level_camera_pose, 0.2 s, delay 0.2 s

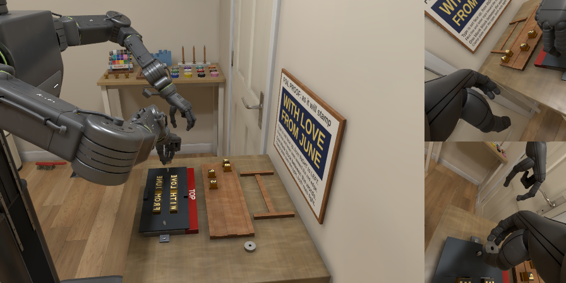R -142 487 805, 1 100 3, 33 -3 94, 19, tips 12 22 105, 20 52 105, 5 54 106, -9 36 47, -18 35 43. L -108 450 965, 0 100 0, -94 0 34, 40, tips 13 -13 105, 20 -66 106, 5 -66 105, -9 -33 55, -18 -32 50. Base. Camera 555, 0 47 88, 100 0 0
R464622451501600503533497594019t500500500i500500500m500500500r500500500l500500500 L473613491500600500406500534040t500500500i500500500m500500500r500500500l500500500 B500500500

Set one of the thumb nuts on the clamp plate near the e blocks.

R464627451502600503533497594004t501514497i499495499m500493497l500499500
